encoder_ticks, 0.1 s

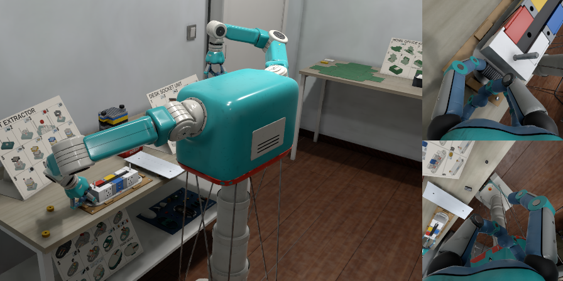R joints 86 77 -55 122 113 -102 -112, 354 -273 359, 0 0 -100, -100 0 0, 0, tips 0 18 99, 38 0 123, 0 19 87, -38 0 123. L joints 28 83 -60 99 -57 42 -90, 373 384 33, 13 -58 -81, 6 -81 59, 0, tips 0 -18 98, 22 0 124, 0 -19 87, -23 0 124. Torso joints 489. Base. Camera -849 1152 912, 59 -70 -41, -75 -66 4
3032,2924,1421,3434,3332,892,770,0,0,18,99,38,0,123,0,19,87,-38,0,123,2366,2989,1362,3169,1401,2531,1028,0,0,-18,98,22,0,124,0,-19,87,-23,0,124,489,0,0,2048

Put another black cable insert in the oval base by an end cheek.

3032,2924,1421,3434,3332,891,770,0,0,22,90,37,0,123,0,20,91,-38,0,123,2424,2983,1318,3178,1320,2557,1134,0,0,-22,90,12,0,120,0,-19,91,-13,0,120,489,0,0,2048
